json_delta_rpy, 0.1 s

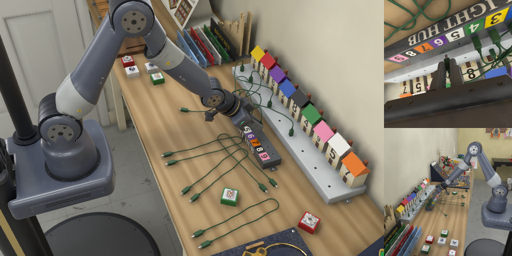R 630 -68 924, 70 -8 -71, 12 99 0, 11. Base. Camera 117 -913 1848, 24 68 -70, 94 -33 0

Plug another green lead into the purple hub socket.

{"arm": {"position": {"x": -0.2, "y": 0.5, "z": -6.1}, "grip": 0.00}}
